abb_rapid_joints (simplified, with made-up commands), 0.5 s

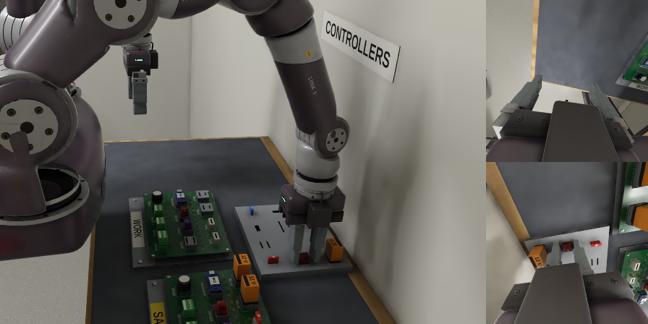R joints -10 40 29 85 0 27 105, 469 -120 31, -1 -1 -100, -100 8 1, 27. L joints 42 1 30 127 -1 22 -41, 245 357 147, 0 0 -100, 0 -100 0, 94. Torso joints 712. Base. Camera 126 -764 540, 29 85 -43, 95 -29 7
T_ROB_R: MoveAbsJ [-9.6,39.9,28.5,84.9,-0.4,27.1,104.6], v10, fine, tool0;
T_ROB_R: g_MoveTo 26.8;
T_ROB_L: MoveAbsJ [42.1,1.2,30.4,126.6,-0.9,21.8,-41.3], v10, fine, tool0;
T_ROB_L: g_MoveTo 94.0;
Set_torso [711.9];
Set_base [0.0,0.0,0.0];

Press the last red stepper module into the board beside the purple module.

T_ROB_R: MoveAbsJ [-9.7,39.9,28.5,84.9,-0.5,27.2,104.7], v10, fine, tool0;
T_ROB_R: g_MoveTo 0.0;
Set_base [-0.2,0.1,0.0];
